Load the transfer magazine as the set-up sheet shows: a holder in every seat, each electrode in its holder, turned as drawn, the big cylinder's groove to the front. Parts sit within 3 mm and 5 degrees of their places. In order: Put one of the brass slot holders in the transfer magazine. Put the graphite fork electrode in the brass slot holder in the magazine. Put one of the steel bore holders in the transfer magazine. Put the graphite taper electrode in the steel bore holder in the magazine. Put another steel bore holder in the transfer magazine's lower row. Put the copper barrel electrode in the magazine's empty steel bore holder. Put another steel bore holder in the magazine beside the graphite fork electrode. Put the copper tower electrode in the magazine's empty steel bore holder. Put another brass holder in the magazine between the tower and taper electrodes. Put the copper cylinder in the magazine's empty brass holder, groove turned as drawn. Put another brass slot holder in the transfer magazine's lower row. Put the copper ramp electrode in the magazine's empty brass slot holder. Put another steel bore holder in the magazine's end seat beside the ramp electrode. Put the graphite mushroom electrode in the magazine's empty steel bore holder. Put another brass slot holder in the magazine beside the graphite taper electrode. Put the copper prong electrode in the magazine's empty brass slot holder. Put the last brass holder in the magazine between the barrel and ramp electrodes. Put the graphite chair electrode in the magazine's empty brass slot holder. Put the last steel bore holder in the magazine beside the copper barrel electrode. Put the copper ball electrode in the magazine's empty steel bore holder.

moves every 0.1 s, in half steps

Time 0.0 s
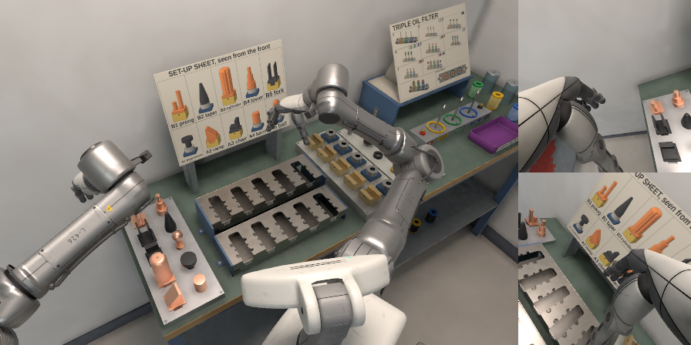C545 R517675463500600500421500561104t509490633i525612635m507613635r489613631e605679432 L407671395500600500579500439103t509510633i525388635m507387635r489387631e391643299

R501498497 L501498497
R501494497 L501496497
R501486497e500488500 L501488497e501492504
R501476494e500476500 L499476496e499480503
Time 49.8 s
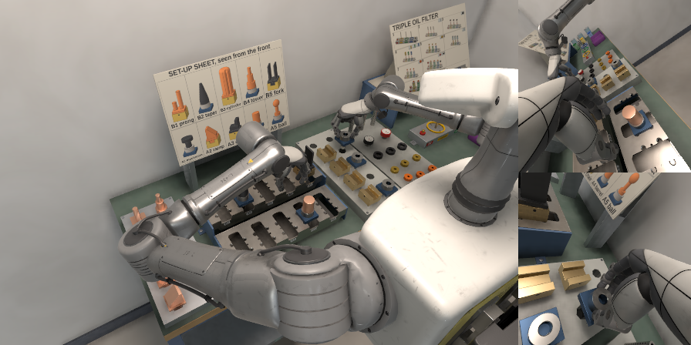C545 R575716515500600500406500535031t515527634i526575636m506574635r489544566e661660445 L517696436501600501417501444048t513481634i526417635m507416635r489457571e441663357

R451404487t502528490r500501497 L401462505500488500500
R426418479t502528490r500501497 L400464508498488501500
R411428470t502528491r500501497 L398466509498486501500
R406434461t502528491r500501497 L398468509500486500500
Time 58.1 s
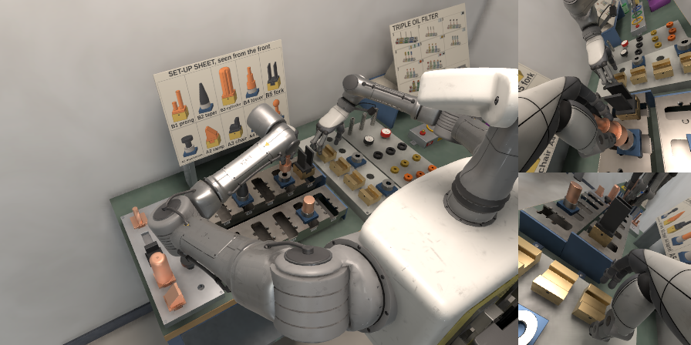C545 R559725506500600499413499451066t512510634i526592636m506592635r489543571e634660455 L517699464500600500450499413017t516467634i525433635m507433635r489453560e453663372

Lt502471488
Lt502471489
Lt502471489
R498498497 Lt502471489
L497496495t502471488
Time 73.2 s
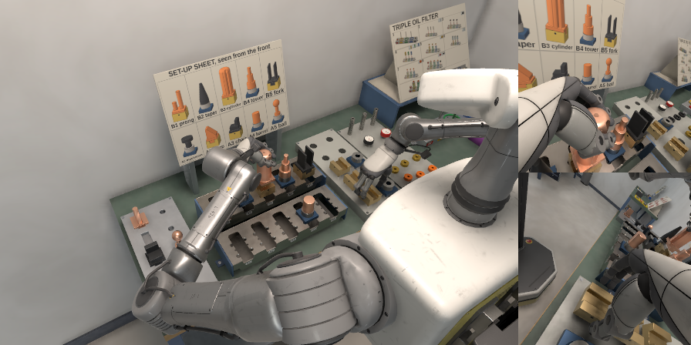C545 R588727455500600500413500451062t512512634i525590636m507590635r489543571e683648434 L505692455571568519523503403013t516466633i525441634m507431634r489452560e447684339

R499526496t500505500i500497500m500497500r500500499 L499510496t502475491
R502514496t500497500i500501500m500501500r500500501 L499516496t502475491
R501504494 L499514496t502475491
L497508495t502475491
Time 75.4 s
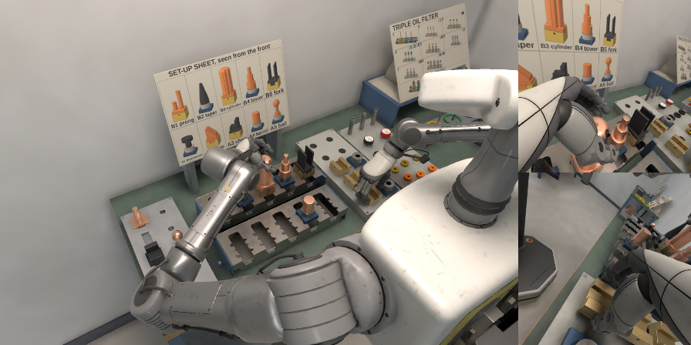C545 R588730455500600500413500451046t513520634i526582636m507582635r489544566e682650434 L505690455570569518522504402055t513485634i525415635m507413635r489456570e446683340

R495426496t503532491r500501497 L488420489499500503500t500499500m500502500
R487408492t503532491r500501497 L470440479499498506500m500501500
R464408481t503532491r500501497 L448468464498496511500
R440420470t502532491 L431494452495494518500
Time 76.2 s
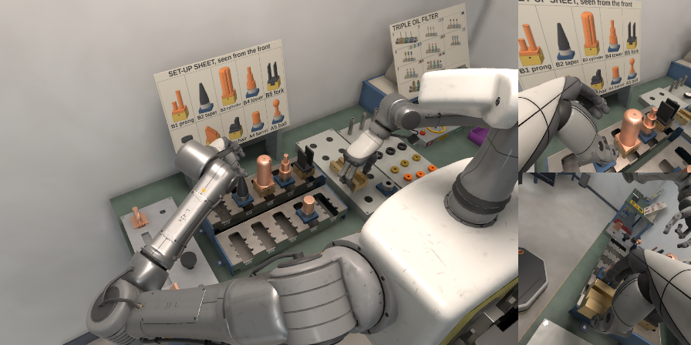C545 R567703445501600500413501450046t513519634i525581635m507582635r489546560e673646443 L482684439553583519529503404053t513484634i525415635m507414635r489457571e432670325

R402446452t502532491 L428540423489492524500
R402450452t502532491 L432542420489490524500
R400454453499500503500t502532491 L435544418491490523500
R400460453t502532491 L440544415490492521500
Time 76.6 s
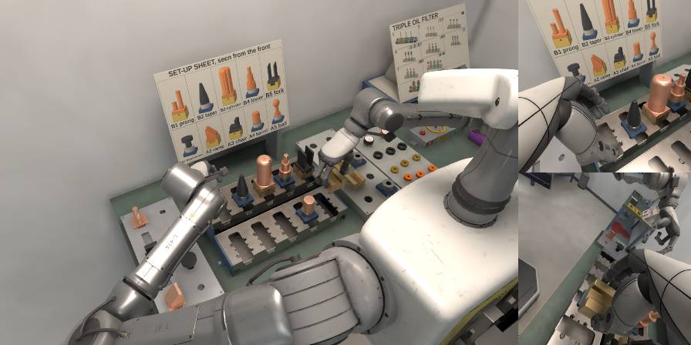C545 R547694436501600500413501450046t513519634i525581635m507582635r489547560e654652452 L467693423538591517536502407053t513484634i525415635m507414635r489457571e429667307

R397476452t502532491 L443544413490492521500
R398496449t502532491 L445544412488492522500
R399518451t502532491 L450544408490492521500
R403534453t502532491 L452542407489492519500
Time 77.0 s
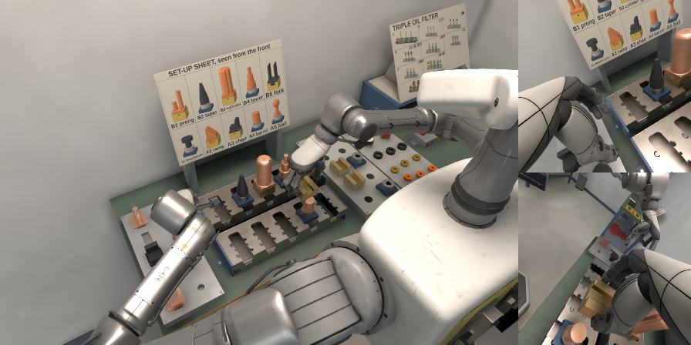C545 R525693426501600500413500450046t513519634i525581635m507582635r489547560e630660456 L455702405523597512541501409053t513484634i525415635m507414635r489457571e429662290

R407546456t502532491 L455540405489492519500
R412552457t502532491 L457540404489492519500
R417560461t502532491 L461542404489492519500e513466427
R429566465t502532491 L464544404489492519500
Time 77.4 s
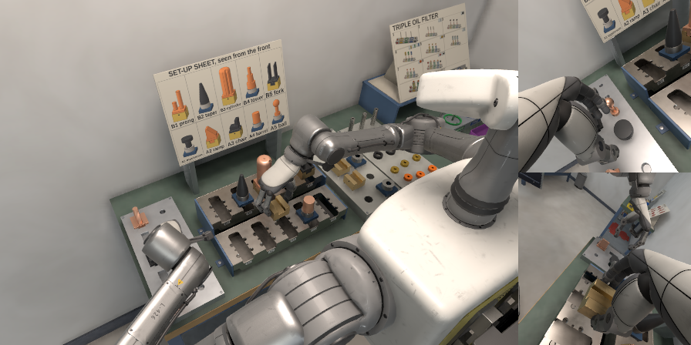C545 R506704418501600500413501450046t513519634i525581635m507582635r489547560e611669452 L445711385509599505546500411053t513484634i525415635m507414635r489457571e432656273

R454576477t502532491 L468548411491492515500
R480578487t502532491 L476552423492494513500
R498568497t502532491 L486552449
R504550499t502532491 L495542474
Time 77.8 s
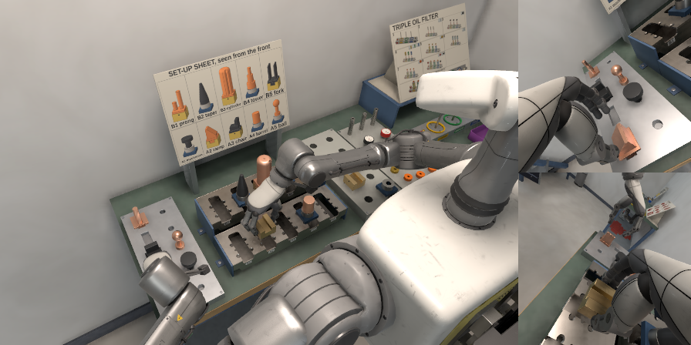C545 R499720414501600500414500450046t513519634i525581635m507582635r489547560e605677446 L439722370501600500549500413053t513484634i525415635m507414635r489457571e436654261

R505526504t502532491 L499524491
R506508501500500500500t502532491
Rt501532491
Rt501532491
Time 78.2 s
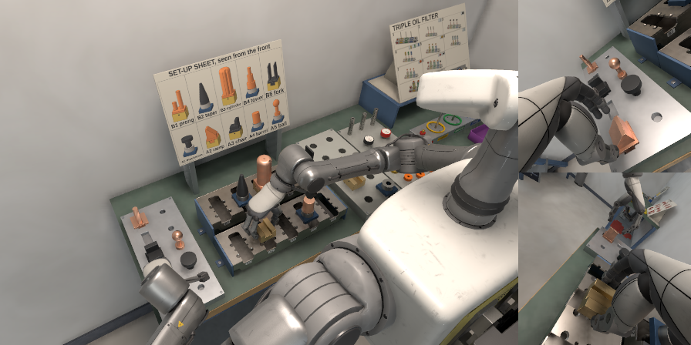C545 R500724415500600500414500450046t513519634i525581635m507582635r489547560e606679445 L438725368501600500549500413053t513484634i525415635m507414635r489457571e438656260

Rt501532491
Rt501532491 L504498499
R504494502t501532491 L506498501
Rt501532491 L507498503
R504494502t501532491
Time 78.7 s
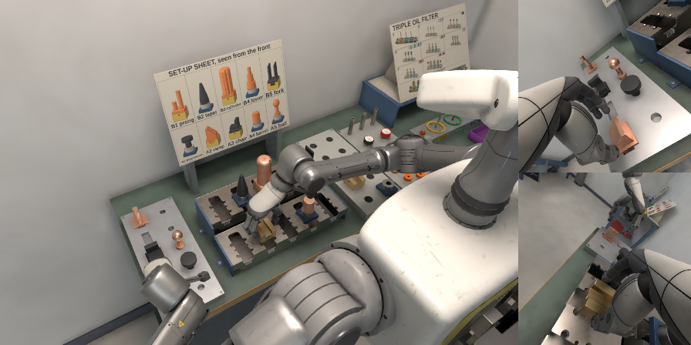C545 R500724415500600500413500450046t513519634i525581635m507582635r489547560e606679445 L438725369501600500549500413053t513484634i525415635m507414635r489457571e438656261

R504496499t501532491
Rt501532491
Rt501532491
Rt501532491 L502502499t500497500i500503500m500503500
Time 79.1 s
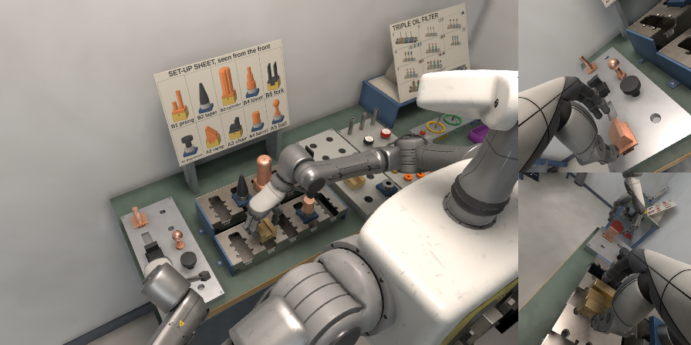C545 R500724415500600500413500450046t513519634i525581635m507582635r489547560e607679445 L439725369501600500549500413053t513484634i525415635m507414635r489457571e438656261

R502496496499502498500t501532491 L503514501499498503500t500495500i500502500r500500499
R504502495t501532491 L503528501t500499500i500501500m500501500r500499500
R504508495t501532491 L504540499t500498500i500501500m500501500
R503512498t501532491 L503540498t500501500r500500501
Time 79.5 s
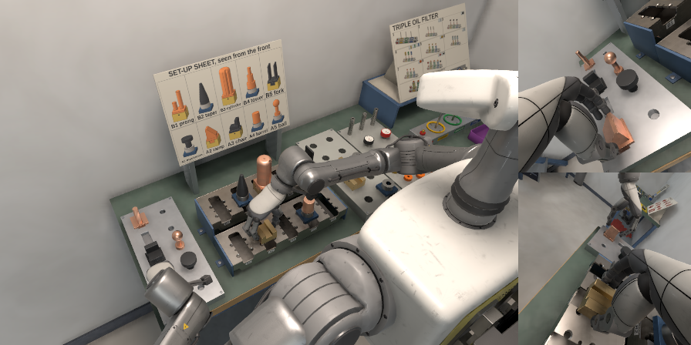C545 R500726414501600499413501451046t513519634i525581635m507582635r489547560e606680445 L439732369500600499550500413047t513481634i525417635m507417635r489456571e440661261

R502510499t501532491 L503532498
R502506499t501532491 L502520499
Rt501532491i499484497
Rt501532491
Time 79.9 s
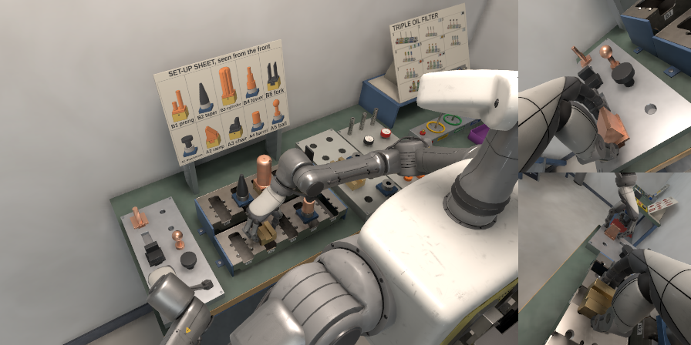C545 R500728414501600499413501451046t513519634i526581635m507582635r489547560e606681444 L438736369500600500550500413048t513482634i525418635m507417635r489457572e442665261

Rt501532491 L503498498
Rt501532491
R503498498t500518497i499491499m500491498 Lt501497500i500503500m500503500
Rt500502500i500499500m500499500 L503496501t501495500i500505500m500505500
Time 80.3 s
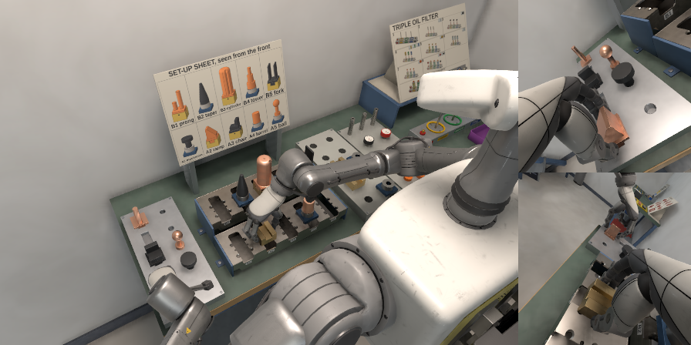C545 R500728414501600499413501451047t513519634i526582636m507582635r489547560e606681444 L439736369500600500550500413044t514480634i525419635m507419635r489457572e442665261

Rt500499500i500501500m500501500 L503494501t501495500i500505500m500505500
Lt501496500i500505500m500505500
Ri500501500m500501500 Lt501496500i500505500m500505500
Rt500500499i500501500m500501500 L502498499t501496500i500502500m500502500
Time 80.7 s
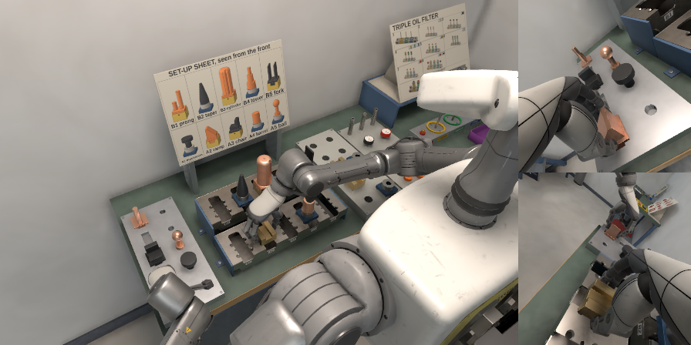C545 R500728414501600499413501451051t513517634i526583636m507584636r489547560e606681444 L439736369500600500550500413035t514476634i526424636m507424636r489457572e442665261

R503492501t499496500i500505500m500504500 Lt500496499i500502499m500503499r500500499
R503480501t499493500i500507500m500507500r500498505 Lt501484496i499508498m500508497r500500497
R503466501t499492500i500508500m500508500r500497507 Lt502473492i498514497m500513495r500500497
R503454498t499496500i500504500m500505500r500497507 Lt503470490i498516496m499515494r500500497
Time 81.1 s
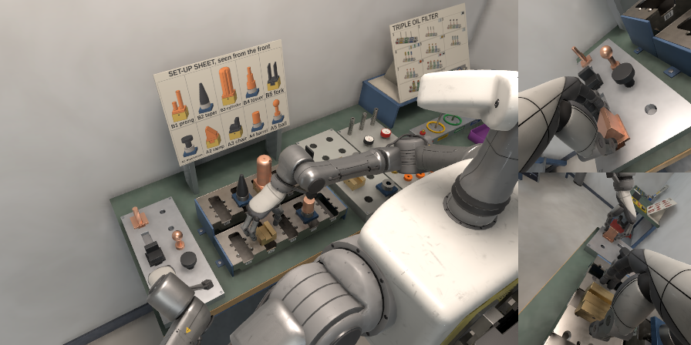C545 R500723414501600499413501451066t512509634i526591636m507591636r489544566e606679445 L438736369500600500550500413032t515474634i525425635m507425635r489457569e442665261

R508446502502502499500t500499500r500499505 Lt503470490i498516496m499516494r500500497
R518442505r500500504 L502494499t503470490r500500497
R532446513500504500500 L502488499t503470490r500500497
R549450521498510501500 L503482501t503470490r500499497
